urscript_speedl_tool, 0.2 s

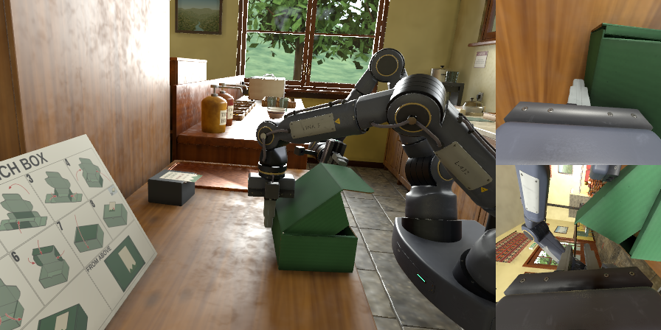R 254 248 932, 2 0 -100, -22 98 -1, 22. L 71 374 854, 0 100 0, 100 0 2, 0. Base. Camera 419, 1 26 97, 100 -5 0

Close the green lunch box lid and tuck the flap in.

speedl(in_tool([0.002, -0.024, -0.107, -0.29, 0.03, -0.11]), a=5) # right
rq_move(254) # right
speedl(in_tool([0.001, -0.002, 0.001, 0.00, 0.00, 0.00]), a=5) # left
rq_move(255) # left
set_base([0.000, 0.000, 0.00])
